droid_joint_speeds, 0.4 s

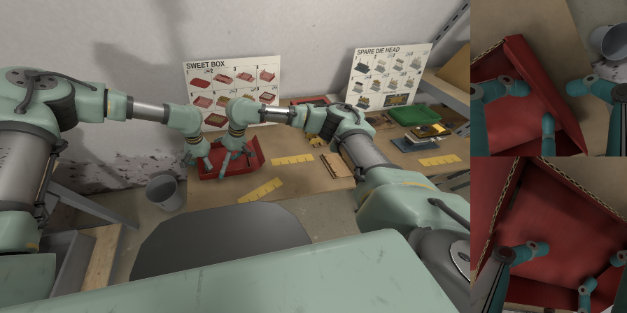R joints 74 26 -85 99 108 -99 12, 486 -63 857, 0 14 -99, -1 99 14, 130, tips 0 -8 143, 91 54 133, -90 53 134. L joints 98 16 -122 96 114 -70 7, 484 59 849, 0 0 -100, -1 100 0, 48, tips 0 32 133, 28 -16 133, -28 -16 133. Torso joints 367. Base. Head -10 53. Camera 99 -14 1392, 59 -10 -80, -17 -99 0

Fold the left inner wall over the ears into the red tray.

[0.00, 0.01, 0.00, 0.00, 0.00, 0.00, 0.00, 0.19, 0.000, 0.000, 0.000, 0.000, 0.000, 0.000, 0.000, 0.000, 0.000, 0.00, 0.00, 0.00, 0.01, 0.00, 0.00, 0.00, 0.67, 0.000, 0.000, 0.000, -0.003, 0.001, -0.003, 0.004, 0.002, -0.001, 0.000, 0.000, 0.000, 0.000, 0.00, 0.00]
